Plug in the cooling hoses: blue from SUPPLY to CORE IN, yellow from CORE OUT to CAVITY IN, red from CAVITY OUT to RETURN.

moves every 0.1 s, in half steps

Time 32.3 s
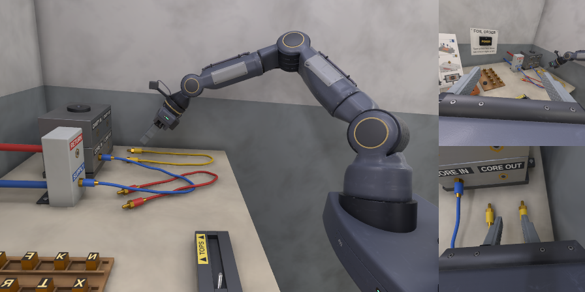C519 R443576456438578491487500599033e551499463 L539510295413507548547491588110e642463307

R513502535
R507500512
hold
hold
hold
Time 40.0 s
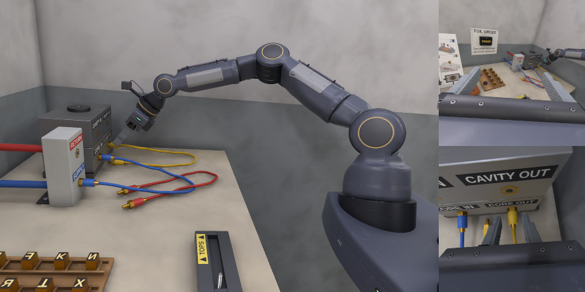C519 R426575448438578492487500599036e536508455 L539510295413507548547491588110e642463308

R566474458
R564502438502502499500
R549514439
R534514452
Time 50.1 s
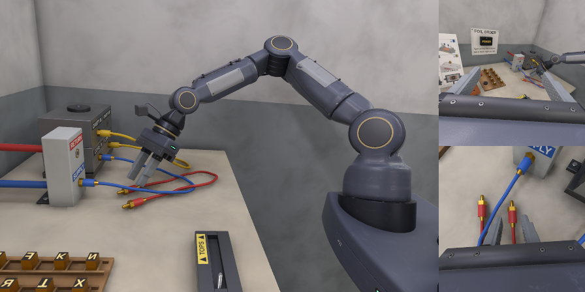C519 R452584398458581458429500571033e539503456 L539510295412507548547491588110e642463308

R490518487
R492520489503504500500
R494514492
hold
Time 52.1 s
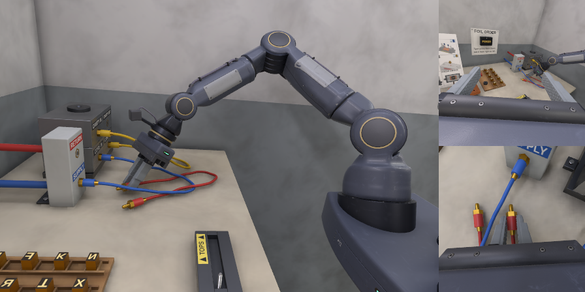C519 R449585396454581464438500579016e536501451 L539510295412507548547491588110e642463308

R498454501501532502500
R498452501501534502500
R498452501500534500500
R493452498500534500500
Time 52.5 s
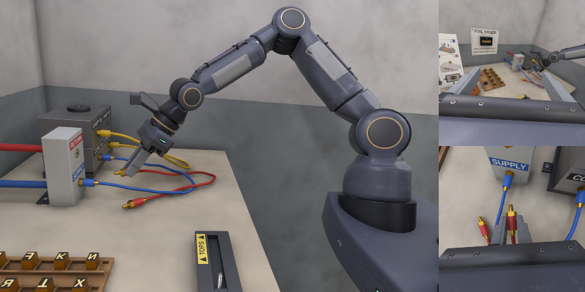C519 R449575396446581476459500591016e539487440 L539510295412507548547491588110e642463308

R487448492500534500500
R479448478500534500500e501466437
R471450467500532500500e492478436
R466460461501526502500e484492442
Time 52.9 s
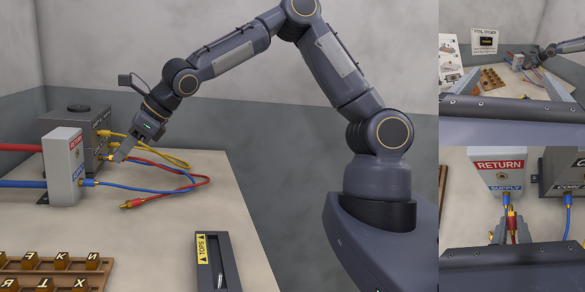C519 R443565391442581489481500598016e540480427 L539510295412507548547491588110e642463307

R470470463501518502500e482502456
R483484477e489502476
hold
hold
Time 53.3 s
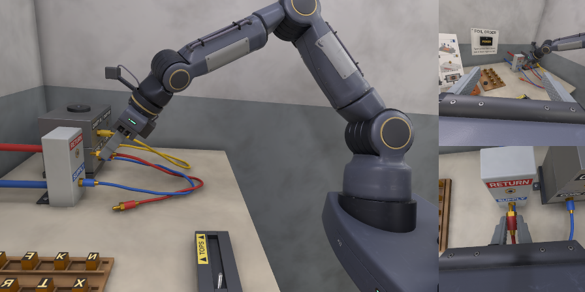C519 R440563387441581493487499599016e537480421 L539510295412507548547491588110e642463308

hold
R483498497499500498500
R465498496
R462500496
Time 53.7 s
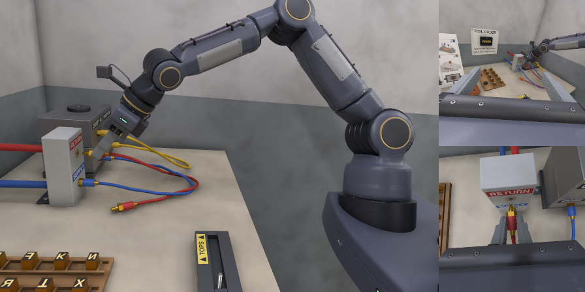C519 R435563387442581492487500599016e535483421 L539510295412507548547491588110e642463307

R470498497
R475496496
R475498496498500501500
R469498495
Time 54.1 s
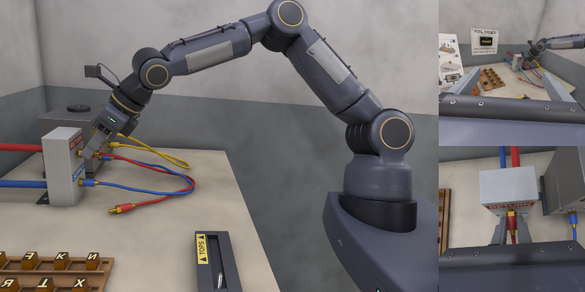C519 R430563386443582492487500599016e531487420 L539509295412507548547491588110e642463308

R466498495
R466498495
hold
hold
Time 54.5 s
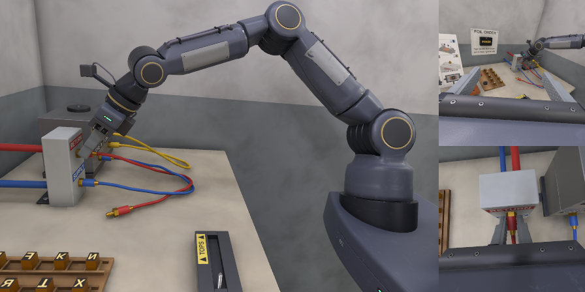C519 R429563386444583492487500599016e529489419 L540509295412507548547491588110e642463307

R479498498
R494498499
R508498501
R511498502
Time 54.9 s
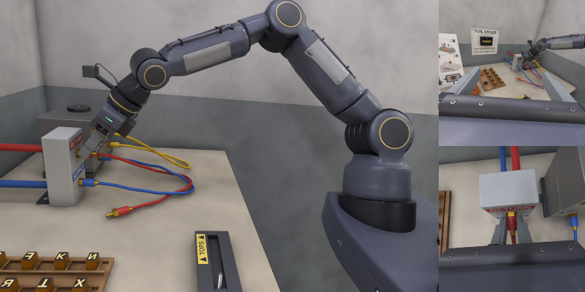C519 R429563386442581492487501599016e530487420 L538510295412507548547491588110e642463307

hold
hold
R506496501 B500500500
R506496501500500500500
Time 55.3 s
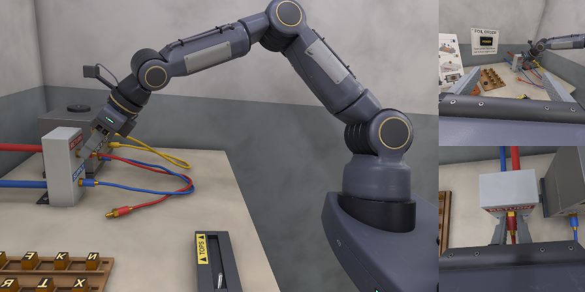C519 R429563386442581492486501599016e531486420 L538510295412507548547491588110e642463308

hold
hold
R503498500
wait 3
R503498500500500500520
hold
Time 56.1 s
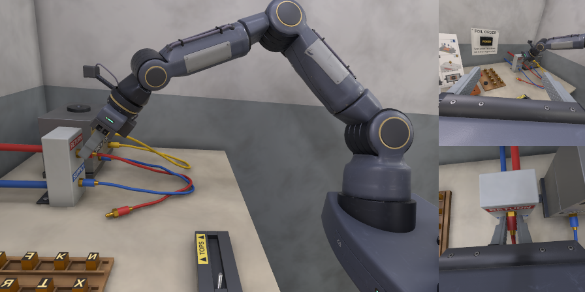C519 R429563386442581492486501599016e530487420 L539510295412507548547491588110e642463308

hold
hold
hold
R516484501
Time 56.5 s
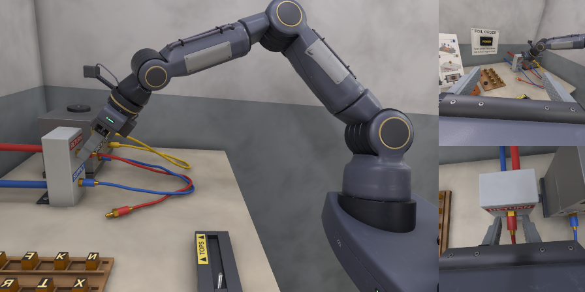C519 R430563386442581492486501599036e531487420 L538510295412507548547491588110e642463308

R535460504
R557460500500492500500
R570482490502480499500
R570512483502472499497
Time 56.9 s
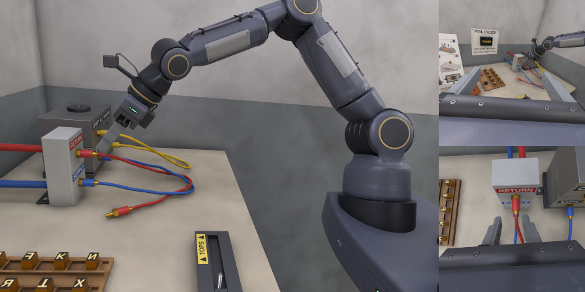C519 R442558385443581487477500597036e539479423 L539510295412507548547491588110e642463308

R565530480500468500500
R561540478499466498500
R561542478499466498500
R555544480500466500500
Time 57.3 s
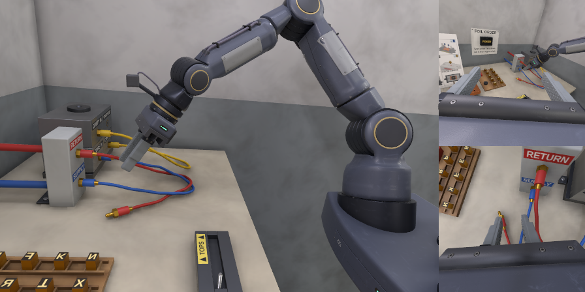C519 R454566380448581473455500589033e542479430 L538510295412507548547491588110e642463307

R547548480500466500500
R534546485499472498500
R521544492499478498500
R512530496500484500500
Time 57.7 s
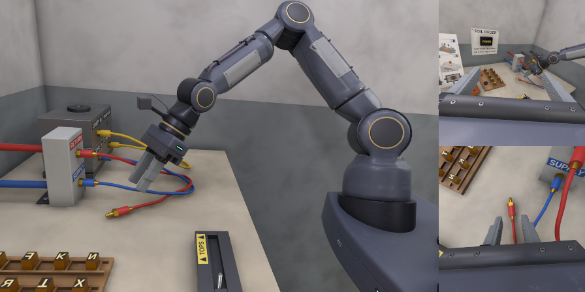C519 R460576377454581464438500579033e540484437 L538510295412507548547491588110e642463307

hold
R502500499
hold
hold
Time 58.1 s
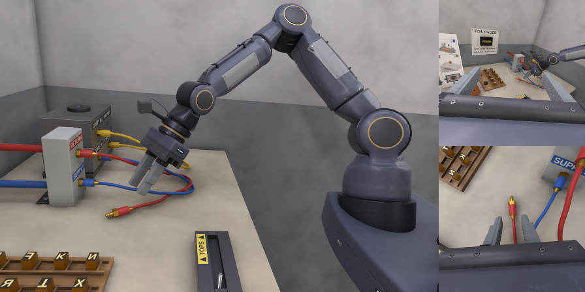C519 R460577377455581463437500578033e539486438 L538510295412507548547491588110e642463307

R496508495
R487524490
R481536484
R478538484
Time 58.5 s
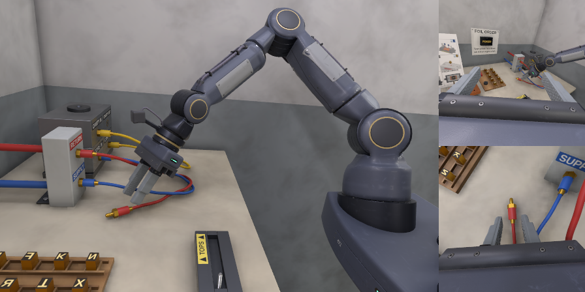C519 R457582375455581463437500578033e535489436 L538510295412507548547491588110e642463307

R480534483
R481534484
R486522488
R495510494
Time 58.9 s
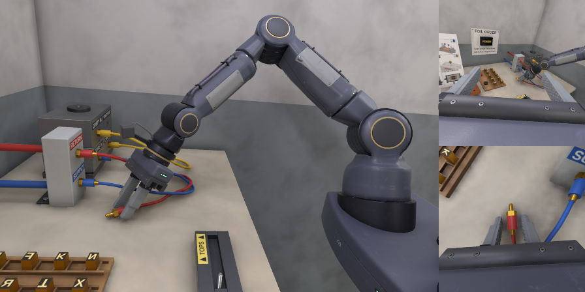C519 R453588372455581463437500578033e529494432 L538510295412507548547491588110e642463308

hold
R503500500500500500467
hold
hold
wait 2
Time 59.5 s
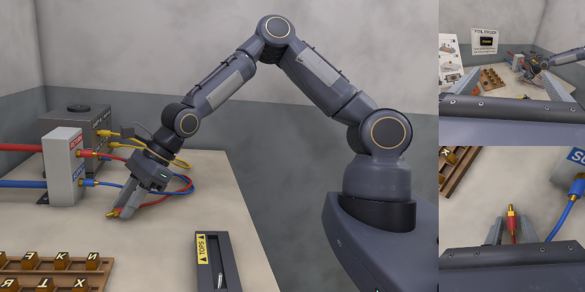C519 R453588372455581463437500578023e529494432 L539510295412507548547491588110e642463307

hold
hold
R502500499
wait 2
R506466505500508500500
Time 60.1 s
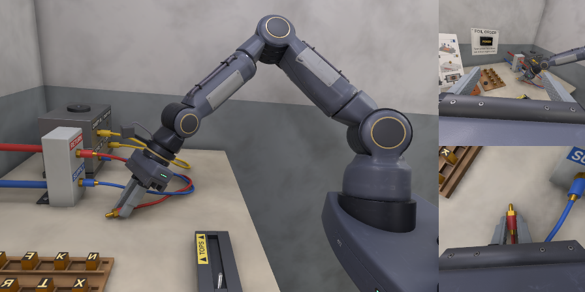C519 R453588372455581463437500578016e529494432 L538510295412507548547491588110e642463307

R511430512501516502500
R516400518500522503500e557430490
R518394521498526501500e565432494
R516394528500526500500
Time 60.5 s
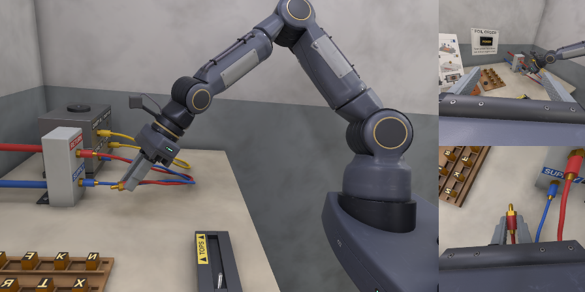C519 R456571375449581470449500586016e540481430 L539510295412507548547491588110e642463308

R512398536500526500500
R496428562500522500500
R480456587500520500500
R469482603500516500500
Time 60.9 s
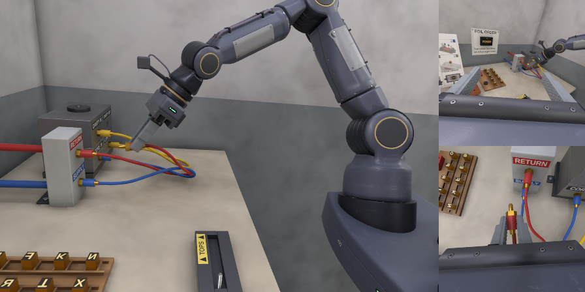C519 R455556388445581479464500593016e550474432 L539510295412507548547491588110e642463307

R464494606500512500500
R464500609501512502500
R462498607501512502500
R464498609501512502500
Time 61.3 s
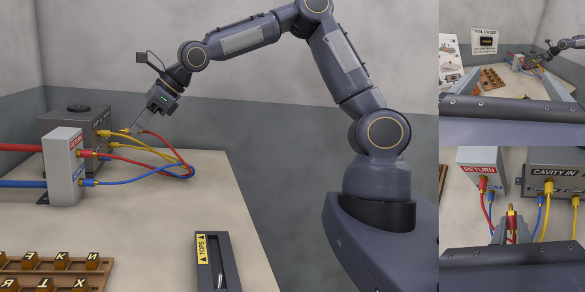C519 R447555410443580484473500596016e550477439 L538510295412507548547491588110e642463307

R466498605500512500500
R466498602500512500500
R463500605501512502500e485536533
R462510600501510502500
